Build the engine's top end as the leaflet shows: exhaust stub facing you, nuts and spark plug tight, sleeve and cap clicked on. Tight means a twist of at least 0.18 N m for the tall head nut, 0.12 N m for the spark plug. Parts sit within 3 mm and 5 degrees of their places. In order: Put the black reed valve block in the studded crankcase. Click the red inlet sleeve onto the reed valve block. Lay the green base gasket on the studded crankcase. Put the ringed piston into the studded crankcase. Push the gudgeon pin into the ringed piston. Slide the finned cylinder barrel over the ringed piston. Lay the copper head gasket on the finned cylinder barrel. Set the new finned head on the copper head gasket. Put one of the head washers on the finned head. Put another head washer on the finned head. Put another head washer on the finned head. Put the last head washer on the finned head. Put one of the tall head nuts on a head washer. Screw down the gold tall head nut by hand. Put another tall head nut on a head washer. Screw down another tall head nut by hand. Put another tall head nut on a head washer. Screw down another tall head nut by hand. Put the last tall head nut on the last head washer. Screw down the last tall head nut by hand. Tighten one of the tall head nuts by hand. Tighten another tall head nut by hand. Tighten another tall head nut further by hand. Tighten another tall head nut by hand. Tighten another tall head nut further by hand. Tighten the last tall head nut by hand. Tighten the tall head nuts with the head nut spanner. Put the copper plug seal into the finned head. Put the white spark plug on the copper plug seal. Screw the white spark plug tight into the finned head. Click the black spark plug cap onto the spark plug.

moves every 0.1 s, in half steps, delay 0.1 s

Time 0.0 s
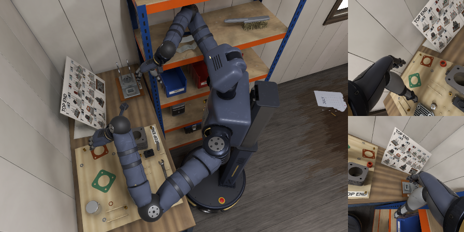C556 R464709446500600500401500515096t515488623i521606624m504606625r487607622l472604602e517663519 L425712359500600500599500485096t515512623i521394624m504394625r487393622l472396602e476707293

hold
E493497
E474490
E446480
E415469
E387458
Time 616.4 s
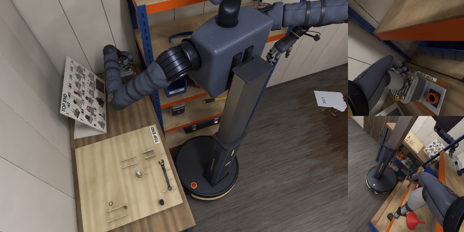C556 R646723494500600500412500452096t515488623i521606624m504606625r487607622l472604602e668623451 L425737502500600499462499408006t516466625i524443626m506445626r490460566l478461559e434693404

L502500502502578500500t502477490i497514494m499511494r500500497l501500497
L502498500500550500500t502475490i497514494m499511494r500500497
L502498500500518500500m500510495r500500497l500500498
Lt500481492i497513495m500506497r500500497l500500498
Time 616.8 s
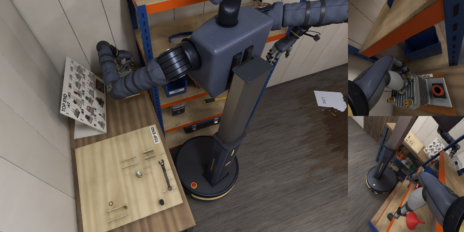C556 R645723494500600500412500452096t515488623i521606624m504606625r487607622l472604602e668623451 L426737502500600500425500434000t516463623i524445625m505449624r490460562l479461556e432690415

Lt499484494i497511496m500505498r500500497l500499498
L504498499t499481492i496513495m499506497r500499497l500499498
Lt500478491i495514494m499508496l500499498
Lt500477490r500499498l500499498
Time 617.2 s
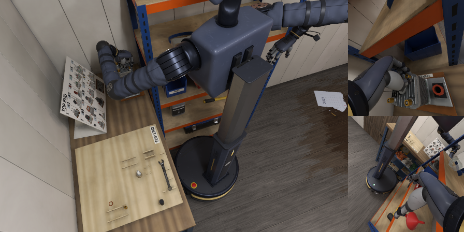C556 R645723494500600500412500452096t515488623i521606624m504606625r487607622l472604602e668623451 L425737502500600500425500434002t517464624i525445626m506449624r490459558l479460553e432689415

Lt500476490
Li497515494r500499499l500499499
hold
hold
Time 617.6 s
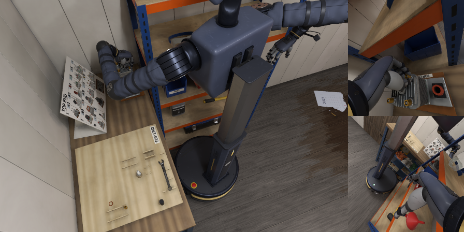C556 R645723494500600500412500452096t515488623i521606624m504606625r487607622l472604602e668623451 L426737502500600500425500434002t516464624i524445626m505449624r490458557l478458551e432689415

Li497514494m501508496r499499499
Lt502479491i497512495m500509495
L504500501498510500500
L504500501498532500500
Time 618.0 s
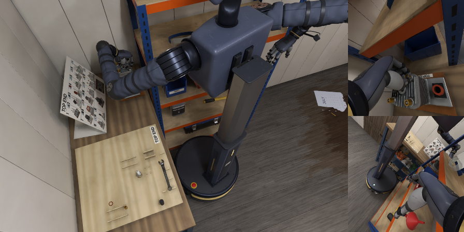C556 R645723494500600500412500452096t515488623i521606624m504606625r487607622l472604602e668623451 L426737502500600500424500435000t517461623i523448625m504451624r490457556l478458551e432689415

L501500504500548500500
L501500506500554500500m502506496
L503500503500546500500
L503500503500524500500
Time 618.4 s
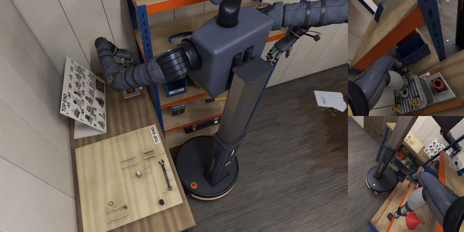C556 R646723493500600500412500452096t515488623i521606624m504606625r487607622l472604602e668623451 L426737501500600500408500460000t518462623i523446626m504453623r490457556l478458551e432686424

Lt497477490i497517493m500505497
hold
hold
hold
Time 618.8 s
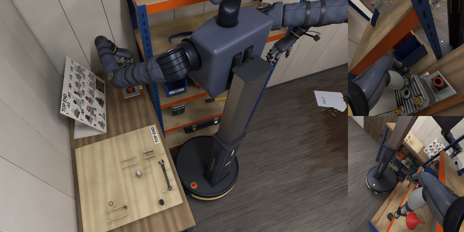C556 R645723494500600500412500452096t515488623i521606624m504606625r487607622l472604602e668623451 L425737502501600500405501470000t520463624i525445626m506453623r490457556l478458551e433685428

Lt495476490m500504498
hold
hold
hold
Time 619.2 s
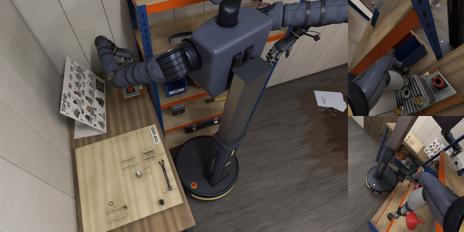C556 R645723494500600500412500452096t515488623i521606624m504606625r487607622l472604602e668623451 L425737502501600500405501470000t519463624i525445626m506453623r490457556l478458551e433685428

hold
L502500500500500500500
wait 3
Lt495477490i495516493m500503498
Lt497489496i498508497m500501499
Lt500501500i501500500m500499500
Lt500502500i500499500m500498500
Lt500502500i499497500m500497500
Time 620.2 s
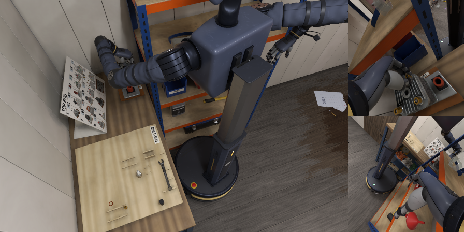C556 R645723494500600500412500452096t515488623i521606624m504606625r487607622l472604602e668623451 L426737502501600500404501471002t520465624i526444627m506452623r490457556l478458551e433685428

Lt499503500i499496500m500496501
Lt498507500i500490499m500486501r500501502l500501502
L500500498t496514499i499488499m500477501r500501504l501502503
Lt496509500i499491499m501477501l501503504
